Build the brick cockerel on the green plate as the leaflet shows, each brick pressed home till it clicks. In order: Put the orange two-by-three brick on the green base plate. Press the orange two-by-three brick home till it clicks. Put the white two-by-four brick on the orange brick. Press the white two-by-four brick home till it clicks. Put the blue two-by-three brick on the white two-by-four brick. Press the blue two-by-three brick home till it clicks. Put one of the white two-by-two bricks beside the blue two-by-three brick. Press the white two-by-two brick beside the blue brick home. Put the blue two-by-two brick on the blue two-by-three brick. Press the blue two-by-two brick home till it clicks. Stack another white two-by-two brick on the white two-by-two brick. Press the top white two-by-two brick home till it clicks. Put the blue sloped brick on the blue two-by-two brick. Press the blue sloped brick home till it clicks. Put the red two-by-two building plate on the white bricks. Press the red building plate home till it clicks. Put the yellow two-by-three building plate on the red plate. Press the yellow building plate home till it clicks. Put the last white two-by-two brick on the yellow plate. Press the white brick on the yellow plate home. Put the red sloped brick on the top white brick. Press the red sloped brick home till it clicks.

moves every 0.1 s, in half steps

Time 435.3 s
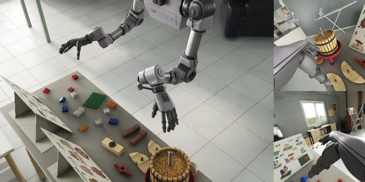C540 R384737627461556427408473529096t515488623i526605624m505606625r484606622l460602603e484723711 L515739484488597480452512587096t515512623i526395624m505394625r484394622l460398603e553735571

hold
Rm500498500
Rm500481499r501490501l500498501
Rm500456485r504458494l505476507
Rm500446462r505437467l511447495
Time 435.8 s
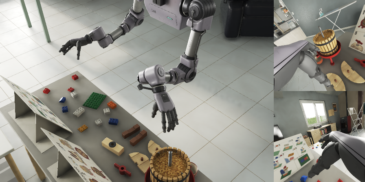C540 R384737627461556427408473529085t515488623i526605624m505571616r487575620l464586609e484723711 L515739484488597480452512587096t515512623i526395624m505394625r484394622l460398603e553735571

Ri500499500m500460457r503451447l512441467
Rm500484470r501479455l507464454
Rm500496488l501491467
Ri500501500m500499494r500500493l499502486
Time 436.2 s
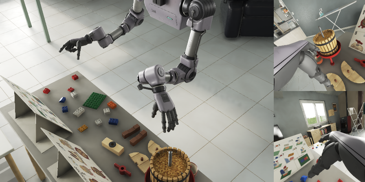C540 R384737627461556427408473529071t515488623i526604624m505544578r489539568l473537564e484723711 L515739484488597480452512587096t515512623i526395624m505394625r484394622l460398603e553735571

Ri500499501m500500496l500501494
R503506502503498499500t500503501i499492501m500500497 L506508506501500498500
R506516506506496494500t500507501i499488501 L517518515502500497500
R513530513511490490500t500510501i499488500 L533532527506500494500
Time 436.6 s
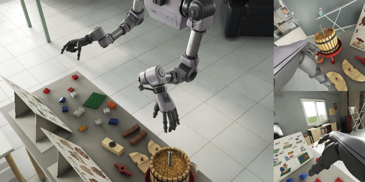C540 R385739628463558428407474527064t515491624i525596626m505543575r489540566l473538560e484723712 L516741485489597481452512587096t515512623i526395624m505394625r484394622l460398603e555735572

R523544516515486486500t500511501i499490500 L546546540508500491500
R533554520519482484500t500510500i499490500 L559554550510500487500
R538556518520478482500t500510500i499490500 L565554555513500487500
R541556518520476482500t500511500i500495500 L568552558513500487500
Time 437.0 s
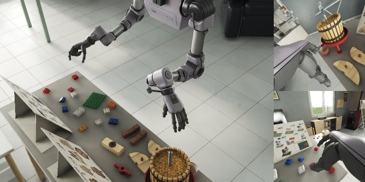C540 R393751632482572433402484510041t515506625i524581626m505543575r489540566l473538560e485719717 L530753497498599489453509588096t515512623i526395624m505394625r484394622l460398603e565737582

R546554516519474481500t500511500i500495500 L569550560513500487500
R553552516516472482500t500503500i500495500m500500499 L572546562511500486500
R556548515515472483500t501514499i499482497m500500497r500501498l500500498 L574540563511500486500
R557544514512472484500t500499500i500499500m500500499r500501500l500500499 L574534563513498487500
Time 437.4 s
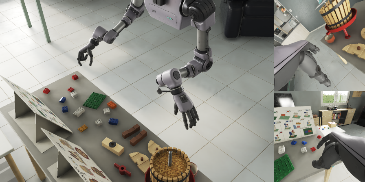C540 R405763635504580440401496489023t516518624i522569624m505543573r489540565l473538559e485714723 L546762510508600497454506588096t515512623i526395624m505394625r484394622l460398603e579735594

R559538510511472486500t499500500m500500501 L574530563513498487500
R553532509508474486500t499497500r500500501l500500501 L568524558511500486500
R544524508506478490500 L561518551510500487500
R529514506504486493500 L546512540508500491500
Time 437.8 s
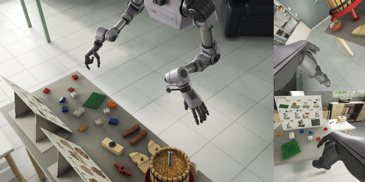C540 R416769637520582447404505472030t515516624i523577626m505543574r489540566l473538559e485710728 L560766522517598505454504589096t515512623i526395624m505394625r484394622l460398603e591731604

R512506503502494497500 L532508529506500494500
L520504517
L508502507
hold
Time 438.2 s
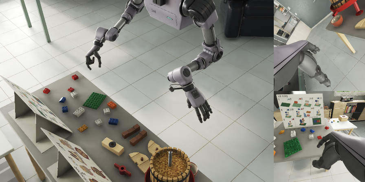C540 R417769638522582447405507471030t515516624i523577626m505543574r489540566l473538560e485709728 L563767525519598506454503589096t515512623i526395624m505394625r484394622l460398603e595729607

hold
hold
B500503505
B500509518
R502500497 B500518535
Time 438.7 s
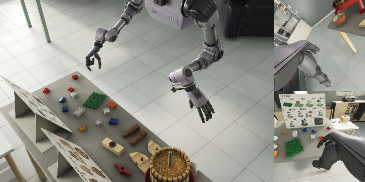C540 R418769632523582448406506468030t515516624i523577626m505543574r489540566l473538560e484709726 L568767525518598507451503587096t515512623i526395624m505394625r484394622l460398603e596729607

B501527551
B502534563
B503536567
B503536567
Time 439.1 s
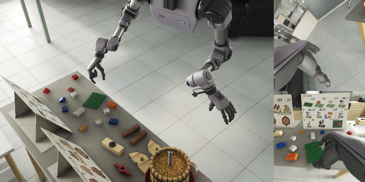C540 R429769599532582453413506451030t515516624i523577626m505543574r489540566l473538560e477709705 L596767521517598510436503577096t515512623i526395624m505394625r484394622l460398603e608729607

B503532561
B503526550
B502518534
B501508516
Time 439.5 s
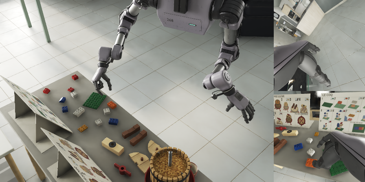C540 R440769576538582458420507440030t515516624i523577626m505543574r489540566l473538560e473709686 L616767521515598512426503568096t515512623i526395624m505394625r484394622l460398603e617729608

hold
hold
hold
hold
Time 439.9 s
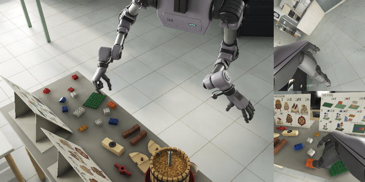C540 R440769577538582458420507440030t515516624i523577626m505543574r489540566l473538560e473709685 L616767521515598512426503568096t515512623i526395624m505394625r484394622l460398603e617729609

hold
hold
R503514502
R509528505
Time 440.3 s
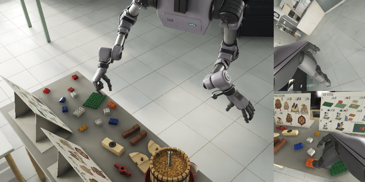C540 R440771577538582458420507440030t515516624i523577626m505543574r489540566l473538560e474710685 L615767521515598512426503568096t515512623i526395624m505394625r484394622l460398603e617729609

R512540507
R514544508
R510538506
R507526504
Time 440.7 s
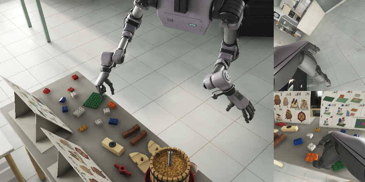C540 R443779578538582458420507440030t515516624i523577626m505543574r489540566l473538560e481715683 L616767521515598512426503568096t515512623i526395624m505394625r484394622l460398603e617729609

R503514502
hold
R500502500
hold
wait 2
